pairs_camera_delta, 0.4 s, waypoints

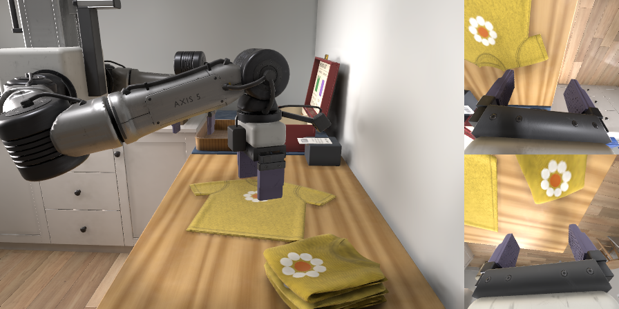R 44 42 597, 2 95 30, 28 29 -92, 88. L -108 -73 1011, 1 95 31, -98 -5 19, 89. Base. Camera 427, -1 -95 -31

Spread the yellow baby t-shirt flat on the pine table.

R: position x=-17 y=+2 z=+31 rotation rx=-0.2 ry=-7.8 rz=-2.6 grip=-10 | L: position x=+1 y=+17 z=+7 rotation rx=-0.2 ry=+0.1 rz=-0.1 grip=-9 | base forward=+0 left=+0 turn_left=+0.0
